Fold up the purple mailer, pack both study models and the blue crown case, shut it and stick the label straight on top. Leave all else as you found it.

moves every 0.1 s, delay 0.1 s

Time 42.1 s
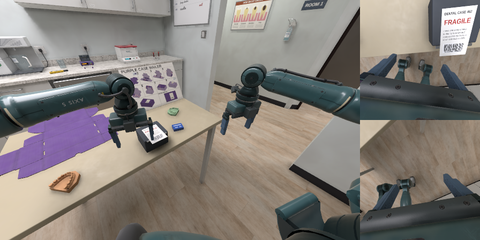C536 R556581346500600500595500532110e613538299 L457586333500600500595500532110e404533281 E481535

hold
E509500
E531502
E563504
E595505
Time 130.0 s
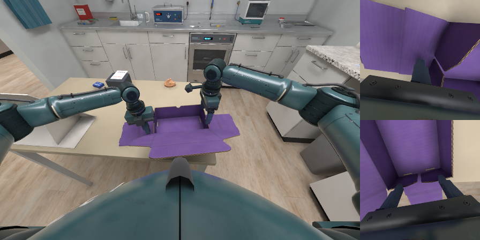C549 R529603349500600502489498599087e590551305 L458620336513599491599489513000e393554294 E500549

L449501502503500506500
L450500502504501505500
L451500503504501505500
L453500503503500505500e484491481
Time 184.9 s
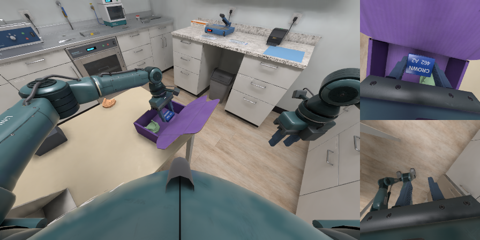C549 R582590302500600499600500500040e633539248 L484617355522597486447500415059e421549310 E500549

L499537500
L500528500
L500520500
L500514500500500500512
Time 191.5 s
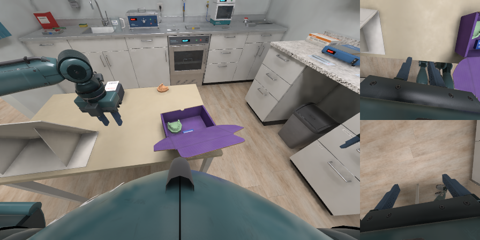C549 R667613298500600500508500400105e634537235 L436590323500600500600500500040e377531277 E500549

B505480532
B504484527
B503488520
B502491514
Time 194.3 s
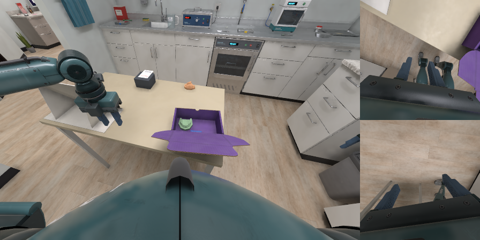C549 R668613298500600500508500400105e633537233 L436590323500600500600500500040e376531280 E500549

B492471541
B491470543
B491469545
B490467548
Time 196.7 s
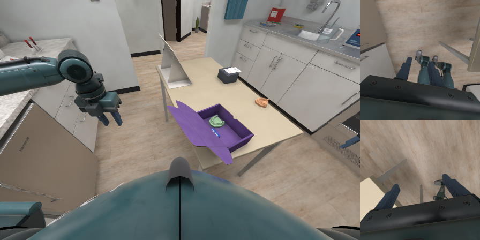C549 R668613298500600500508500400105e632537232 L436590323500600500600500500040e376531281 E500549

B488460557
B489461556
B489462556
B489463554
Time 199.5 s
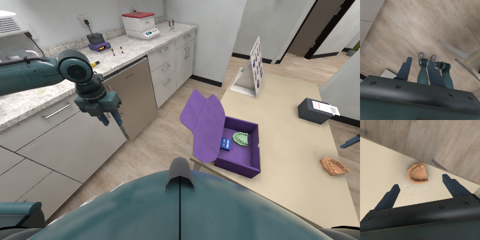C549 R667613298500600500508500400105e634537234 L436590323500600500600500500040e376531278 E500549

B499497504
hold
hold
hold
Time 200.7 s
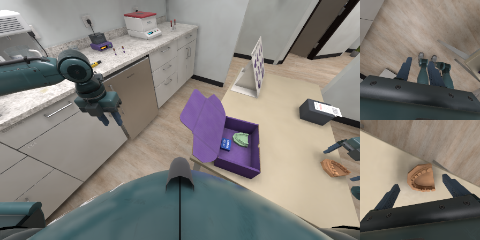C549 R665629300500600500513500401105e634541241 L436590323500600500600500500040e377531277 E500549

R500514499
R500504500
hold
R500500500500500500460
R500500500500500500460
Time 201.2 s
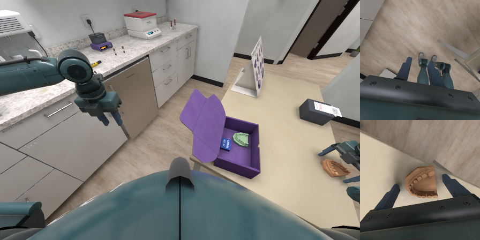C549 R665634300500600500512500401105e634543243 L436590323500600500600500500040e377531277 E500549

R500500500500500500460
R500500500500500500460
hold
hold
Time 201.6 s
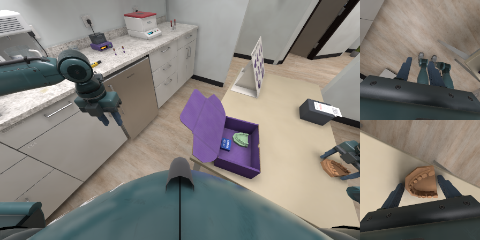C549 R665634300500600500512500401078e634543243 L436590323500600500600500500040e377531277 E500549

hold
hold
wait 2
R500477501
R500454501
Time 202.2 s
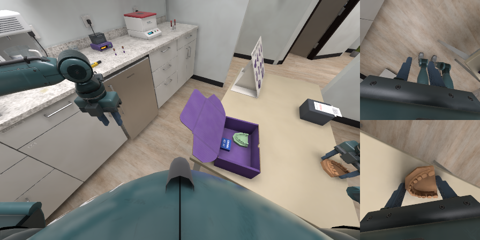C549 R665634300500600499513500401072e633543243 L436590323500600500600500500040e377531277 E500549

R500444500
R498445500
R491449502500497501500
R482454503500494501500
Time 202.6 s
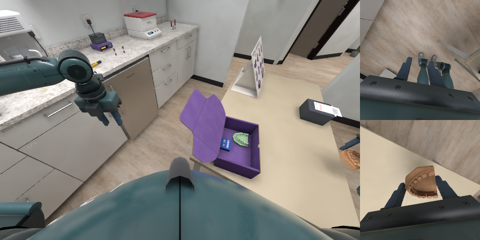C549 R664610300500600500513500401072e634537235 L436590323500600500600500500040e377531277 E500549

R467469503500490500500
R454484504500486500500
R448494505500485501500
R447499506499484501500e501503498
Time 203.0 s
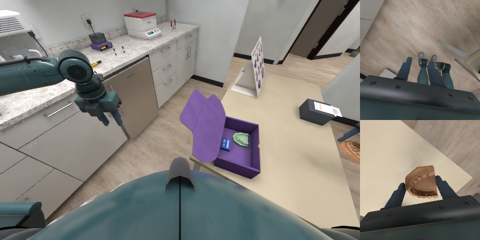C549 R648598301501600500530500405072e634534229 L436590323500600500600500500040e377531277 E500549

R446501505499483501500
R445500506500483501500
R446500505500484501500
R446500505500484501500
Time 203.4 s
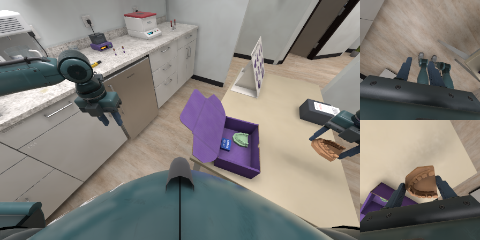C549 R625598303501600500553500415072e634535230 L436590323500600500600500500040e377531277 E500549

R446501505500484501500
R445501505500484501500
R446500505500484501500
R446499505500484501500
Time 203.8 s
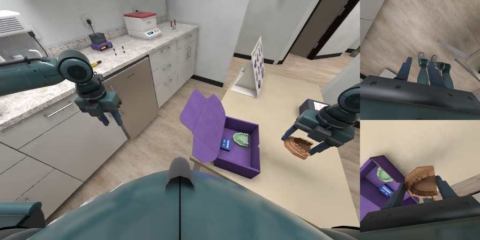C549 R601598305500600500572500431072e634537237 L436590323500600500600500500040e377531277 E500549

R447500505500484500500
R446501505500483500500
R446504505500484501500e488513544
R451509504500485501500e485510543
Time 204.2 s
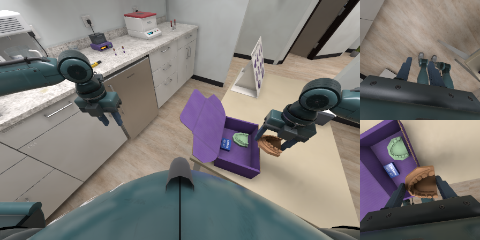C549 R577598308500600500587500451072e632543254 L436590323500600500600500500040e377531277 E500549

R466522503500490500500e488512530
R483532501500495500500
R495524500
R499508500
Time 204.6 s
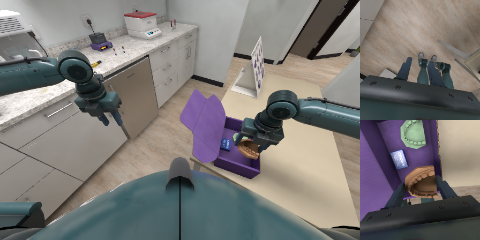C549 R565609309500600500593500463072e627548267 L436590323500600500600500500040e377531277 E500549

R500500500
hold
hold
hold
R500515499
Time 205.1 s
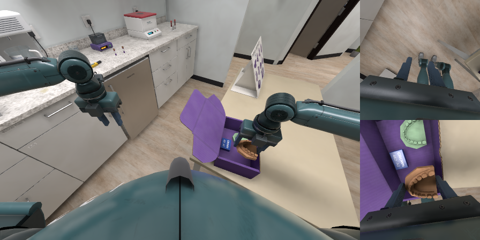C549 R565609309500600500593500463072e626549267 L436590323500600500600500500040e377531277 E500549

R500530498
R500539499
R500540499
R500533499
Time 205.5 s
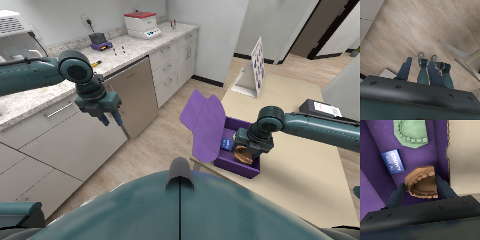C549 R565623308500600500593500463072e626553267 L436590323500600500600500500040e377531277 E500549

R500525499
R500518500
R500513500500500500512
R500507500
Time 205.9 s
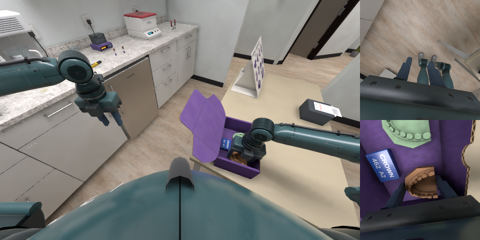C549 R565633308500600500593500463072e624558268 L436590323500600500600500500040e377531277 E500549

hold
hold
hold
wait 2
R500480500
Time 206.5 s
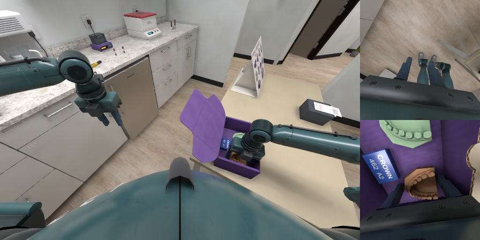C549 R565635308500600500593500463084e624558268 L436590323500600500600500500040e377531277 E500549

R500460501e505483499
R500453501e506481498
R501455500500500500492e505483497
R505460497500498500500
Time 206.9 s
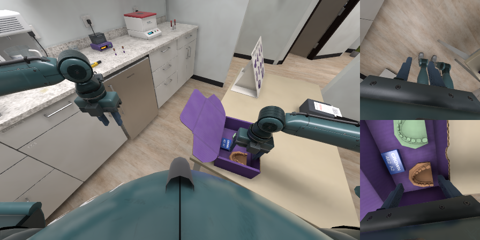C549 R565618309500600500593500463084e626553267 L436590323500600500600500500040e377531277 E500549

R511464495499496500483
R517470493499494500500
R521475492500493500485
R522477491500493500500
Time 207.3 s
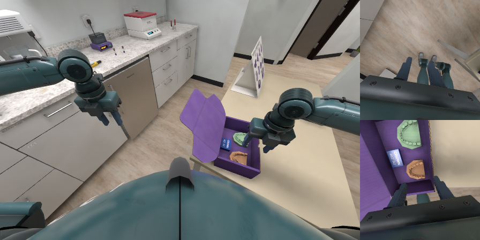C549 R571603306500600500595500470060e629546262 L436590323500600500600500500040e377531277 E500549

R522477491500493500485
R521477491500493500500
R520478491499494500500
R513487495499496500500
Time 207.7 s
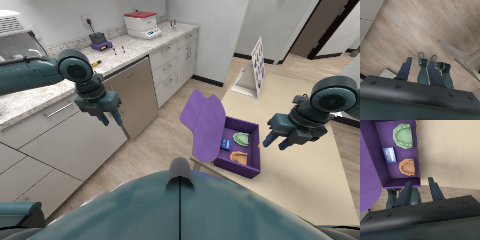C549 R580593301500600500598500480040e633540250 L436590323500600500600500500040e377531277 E500549

hold
R500500500
hold
hold
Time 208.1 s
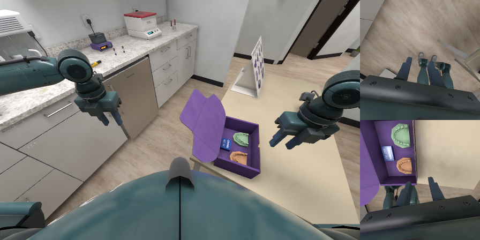C549 R582591301500600500598500482040e633539246 L436590323500600500600500500040e377531277 E500549

hold
B500501499
B501502497
B501504494
B502506491
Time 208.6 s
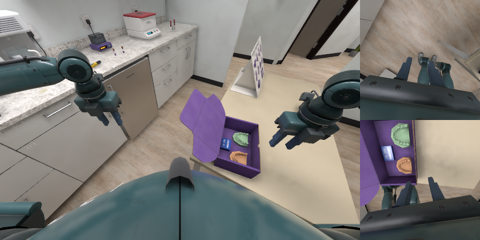C549 R582591301500600500598500482040e633539247 L436590323500600500600500500040e377531277 E500549

B503508488
B503509484
B504511481
B504513478
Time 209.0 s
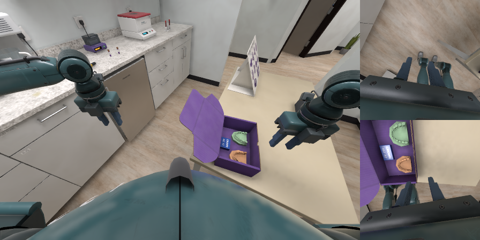C549 R582591301500600500598500482040e634539247 L436590323500600500600500500040e377531276 E500549

B505515475
B506518472
B507519470
B507520467
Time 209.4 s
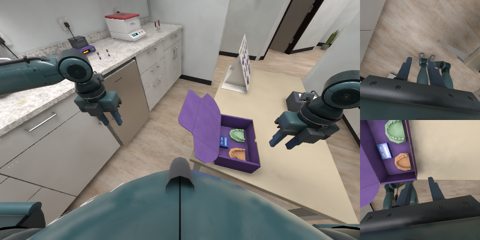C549 R582591301500600500598500482040e634539248 L436590323500600500600500500040e377531276 E500549

B507522463
B508524461
B509526459
B510526457
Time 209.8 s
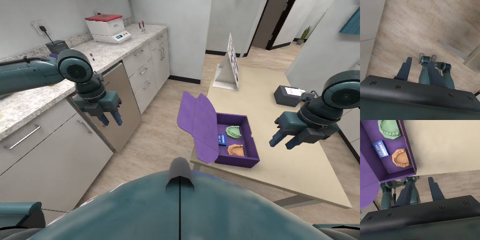C549 R582591301500600500598500482040e634539248 L436590323500600500600500500040e377531275 E500549

B510528454
B510529452
B511530450
B512532448
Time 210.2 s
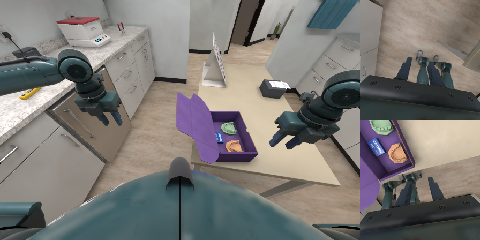C549 R582591301500600500598500482040e635539249 L436590323500600500600500500040e377531275 E500549

B512533447
B513534444
B513534443
B513536441
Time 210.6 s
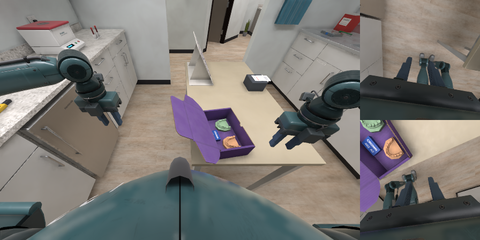C549 R582591301500600500598500482040e635539249 L436590323500600500600500500040e378531274 E500549

B513537440
B514537439
B515538437
B514538437
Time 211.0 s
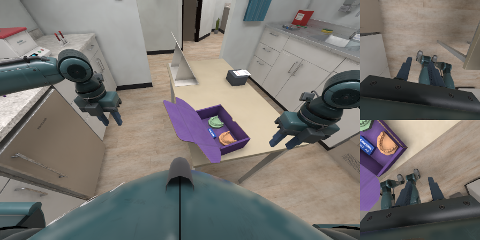C549 R582591301500600500598500482040e635539249 L436590323500600500600500500040e378531274 E500549

B514538438
B514538437
B515539436
B515539435
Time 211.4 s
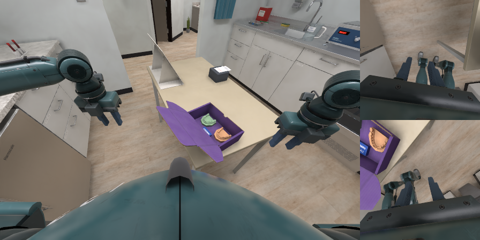C549 R582591301500600500598500482040e635539249 L436590323500600500600500500040e378531274 E500549

B515540435
B515539436
B515538437
B514538437
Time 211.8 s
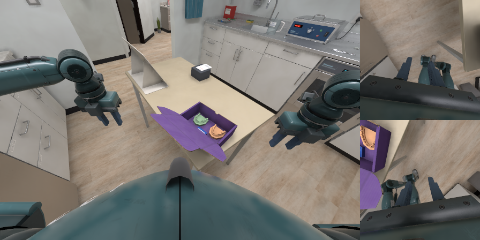C549 R582591301500600500598500482040e635539249 L436590323500600500600500500040e378531274 E500549

B514539436
B514538438
B514537439
B514536440
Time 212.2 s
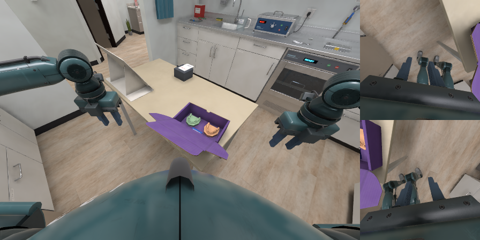C549 R582591301500600500598500482040e635539249 L436590323500600500600500500040e378531274 E500549

B514536440
B513535442
B512534445
B512533446
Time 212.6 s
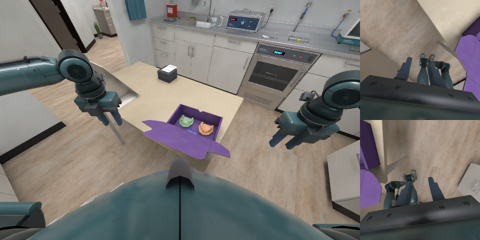C549 R582591301500600500598500482040e635539249 L436590323500600500600500500040e378531274 E500549

B512532447
B511531449
B511530451
B510529453
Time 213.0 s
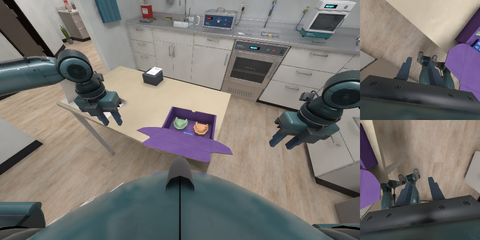C549 R582591301500600500598500482040e635539249 L436590323500600500600500500040e377531275 E500549

B509527456
B509526458
B509524461
B508522463
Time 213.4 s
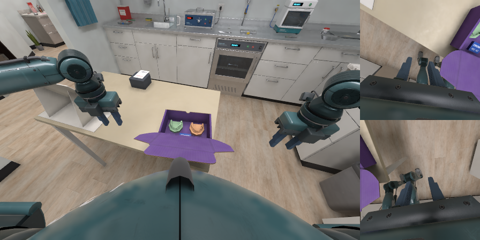C549 R582591301500600500598500482040e634539248 L436590323500600500600500500040e377531275 E500549

B507521465
B506519469
B506518472
B506516474
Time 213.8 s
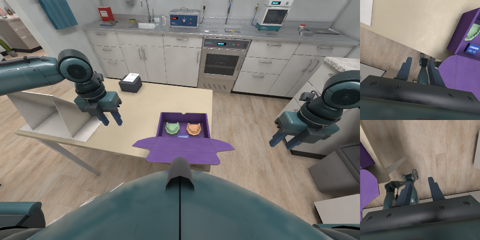C549 R582591301500600500598500482040e634539248 L436590323500600500600500500040e377531276 E500549

B505514477
B504512480
B503510483
B503508486
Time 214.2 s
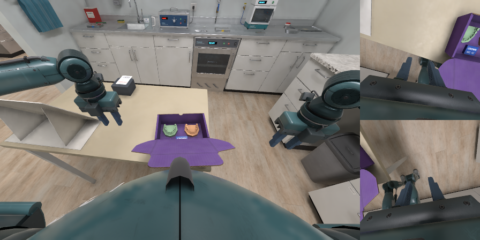C549 R582591301500600500598500482040e634539247 L436590323500600500600500500040e377531276 E500549

B502507490
B501505493
B501502496
hold
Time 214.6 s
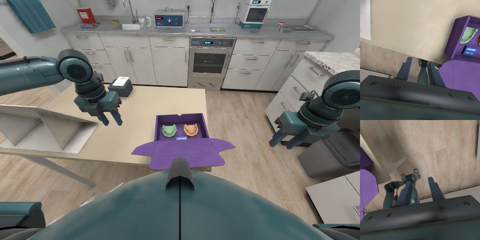C549 R582591301500600500598500482040e634539247 L436590323500600500600500500040e377531277 E500549

hold
hold
hold
R500502500 L500502500
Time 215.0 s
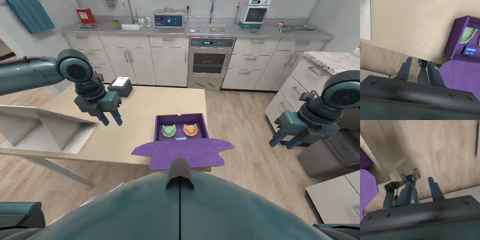C549 R582591301500600500598500482040e633539247 L436590323500600500600500500040e377531277 E500549

R500508500e500508500 L500508500e500508500
R500516500e500517500 L500516500e500516500
R500521500e500521500 L500521500e500521500
R500521500e500520500 L500521500e500521500
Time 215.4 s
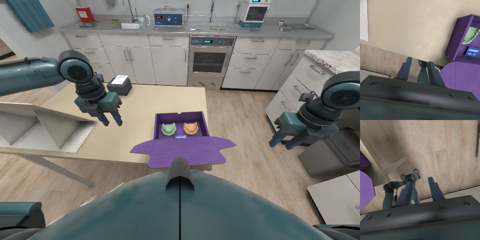C549 R582591301500600500598500482040e633538247 L436590323500600500600500500040e377530277 E500549

R500519500e500520500 L500519500e500520500
R500512500e500514500 L500511500e500513500
L500504500
R500500500
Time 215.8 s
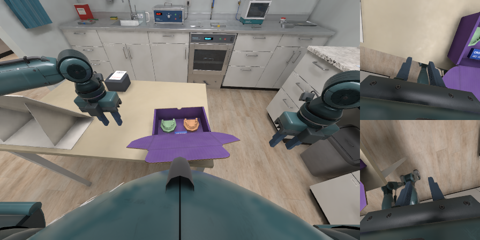C549 R582591301500600500598500482040e633539247 L436590323500600500600500500040e377531277 E500549

hold
hold
hold
Le500503500
Le500512501
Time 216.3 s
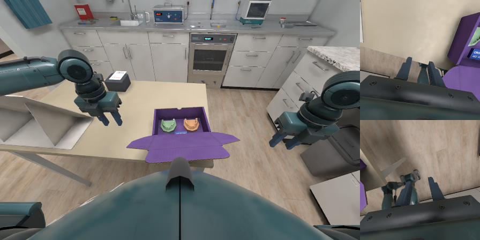C549 R582591301500600500598500482040e633539247 L436590323500600500600500500040e377531277 E500549

Le499520501
Le500521502
Re500502500 Le501521501
L501500500e501521501
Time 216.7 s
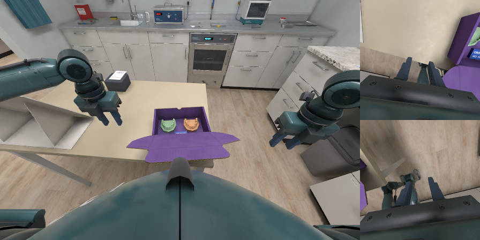C549 R582590301500600500598500482040e633539247 L436589323500600500600500500040e377538278 E500549

Le502521501
Le503522501
Le504522501
Le505524501
